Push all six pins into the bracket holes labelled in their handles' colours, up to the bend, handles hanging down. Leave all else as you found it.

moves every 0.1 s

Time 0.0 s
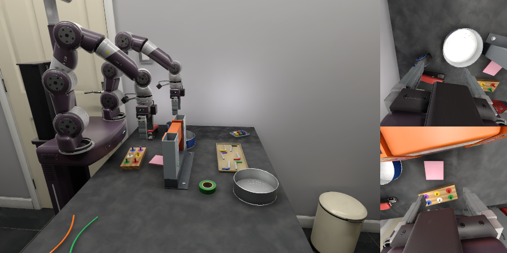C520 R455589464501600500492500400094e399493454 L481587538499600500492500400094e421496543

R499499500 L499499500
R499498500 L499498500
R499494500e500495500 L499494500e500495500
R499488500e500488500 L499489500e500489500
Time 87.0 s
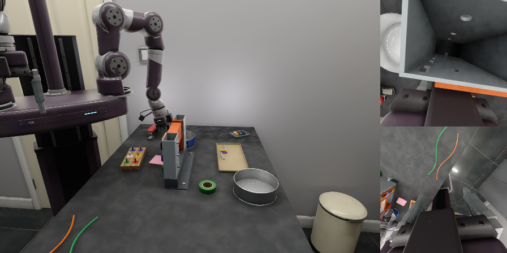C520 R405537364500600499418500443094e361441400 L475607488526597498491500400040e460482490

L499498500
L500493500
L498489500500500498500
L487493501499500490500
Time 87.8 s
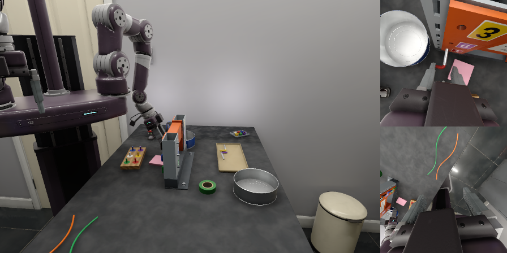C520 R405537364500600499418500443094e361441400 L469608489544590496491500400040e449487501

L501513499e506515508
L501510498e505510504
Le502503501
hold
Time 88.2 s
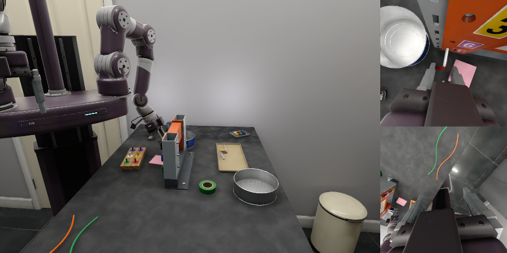C520 R405537364500600499418500443094e361441400 L469611488543590496491500400040e451492503

L499499499500500500460
hold
hold
hold
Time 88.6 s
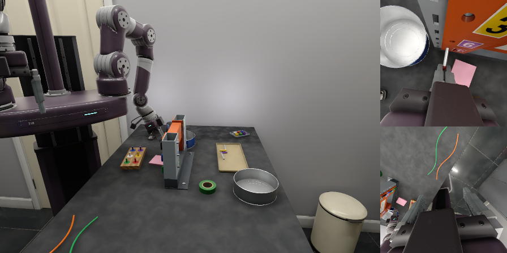C520 R405537364500600499418500443094e361441400 L469611488543590496491500400007e451491503

L500499500500500500525
hold
hold
hold
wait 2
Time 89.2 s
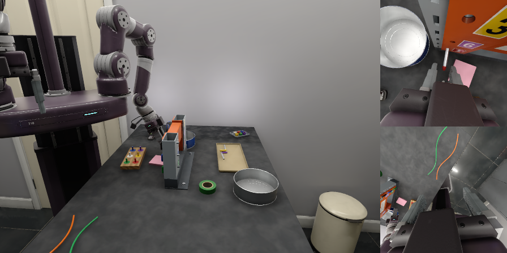C520 R405537364500600499418500443094e361441400 L469611489543590496491500400032e451491503

L500500499500500500468
hold
hold
L500499500
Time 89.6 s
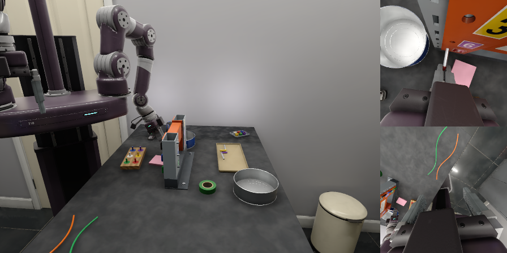C520 R405537364500600499418500443094e361441400 L469611488543590496491500400007e451491503

L500499500500500501500
L501497500500500504500
L505496499501499505500
L511497498501499504500
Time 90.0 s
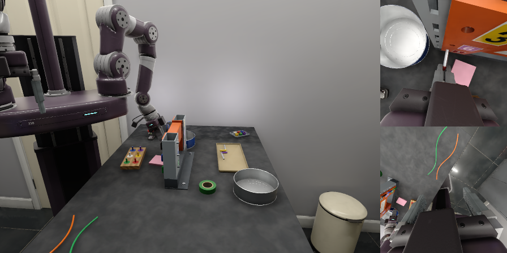C520 R405537364500600499418500443094e361441400 L470611489538592497492500400007e455489500

L514498498500500502500
L515499498
L513499498
L510499498
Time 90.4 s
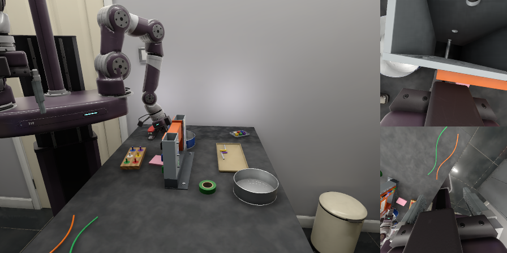C520 R405537364500600499418500443094e361441400 L476610488536593497492500400007e461488496

L506499499
hold
hold
hold
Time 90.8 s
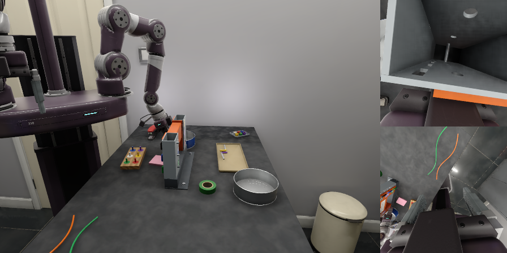C520 R405537364500600499418500443094e361441400 L478610488536593497492500400007e462488495

L501499500500500500510
L501499500500500500507
L499499498
L489499500
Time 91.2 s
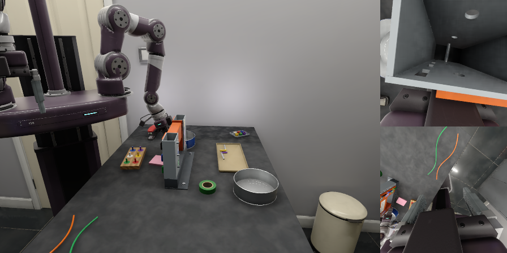C520 R405537364500600499418500443094e361441400 L478610488536593497492500400014e462487495

L480498501500501499500
L484498501
hold
hold
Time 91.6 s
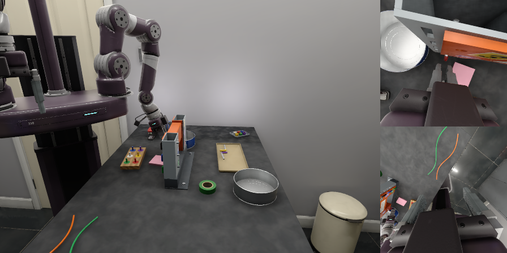C520 R405537364500600499418500443094e361441400 L472610488537593496491500400014e457488499

L500500499500500500486
hold
hold
hold
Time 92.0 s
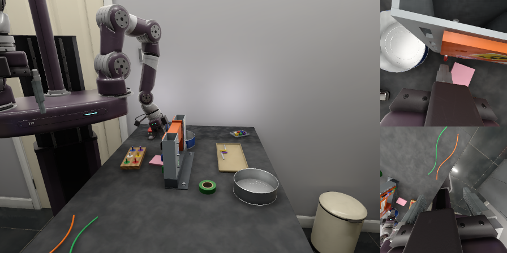C520 R405537363500600499418500443094e361441400 L472610488537593496491500400000e457488499

L500499500
L506499499
L511499498
L510499499
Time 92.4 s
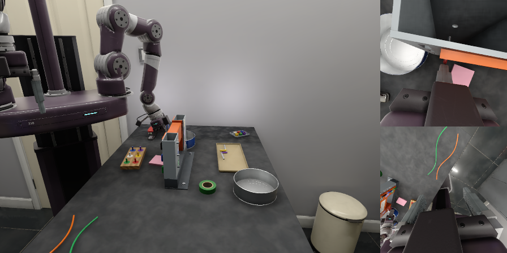C520 R405537364500600499418500443094e361441400 L475610488537593496491500400000e459488497

L506499499
L504499500
hold
hold
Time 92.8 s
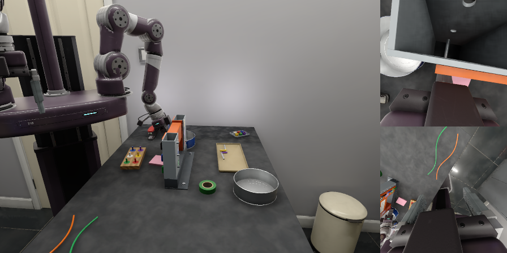C520 R405537363500600499418500443094e361441400 L476610488537593496491499400000e461487496

hold
L500500501
L495499504
L490495516501505501500
